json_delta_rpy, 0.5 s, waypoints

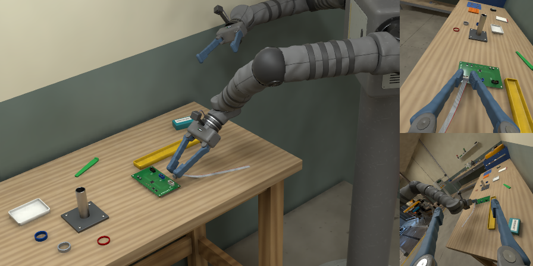R 511 -194 259, 45 88 -11, 79 -46 -41, 124. L 676 172 50, 67 48 -56, 58 -81 0, 16. Camera 658 1832 1151, -3 -86 -51, -100 7 -5

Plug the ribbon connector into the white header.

{"right": {"position": {"x": 0.0, "y": 0.1, "z": 0.0}}, "left": {"position": {"x": 7.4, "y": 5.4, "z": -0.2}, "rotation": {"roll": -3.8, "pitch": 4.1, "yaw": 1.9}, "grip": 0.00}}
